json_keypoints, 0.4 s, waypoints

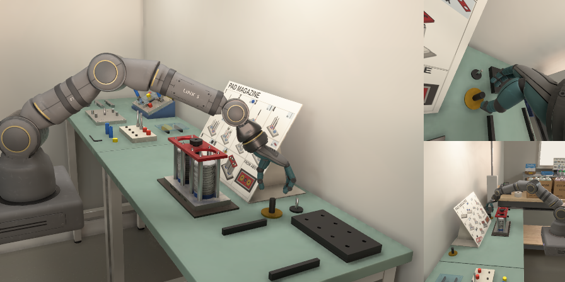R 610 -288 926, -1 0 -100, 79 -61 -1, 46, tips 12 10 104, 20 68 105, 5 68 105. Base. Camera 8 -1090 1340, 44 85 -29, 89 -46 3
{"arm": {"points": [610.5, -287.7, 1046.0, 583.8, -267.2, 926.2, 635.9, -307.8, 925.9], "thumb": [12.1, 9.9, 104.0], "index": [20.4, 68.5, 105.0], "middle": [5.3, 68.5, 105.4]}, "base": [0.0, 0.0, 0.000]}

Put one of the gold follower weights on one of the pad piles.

{"arm": {"points": [610.4, -288.0, 1042.8, 584.0, -267.4, 922.9, 636.4, -307.9, 922.7], "thumb": [11.7, 9.2, 104.0], "index": [20.4, 68.7, 105.0], "middle": [5.3, 68.6, 105.4]}}
